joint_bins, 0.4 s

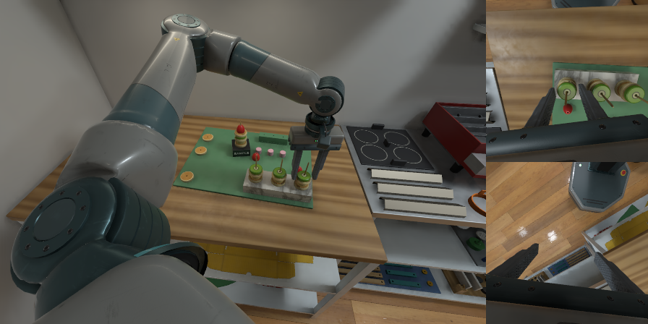R joints 84 47 -57 127 -76 115 -99, 463 -242 238, 0 0 -100, 0 100 0, 128. L joints 106 47 -113 114 -85 75 -69, 550 254 96, 0 0 -100, -73 69 0, 53. Torso joints 669. Base. Head 47 44. Camera 112 60 578, 49 53 -70, 73 -68 0

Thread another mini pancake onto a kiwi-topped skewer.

128 128 128 128 128 128 128 255 148 136 140 128 150 151 119 117 128 128 128 128 128 128
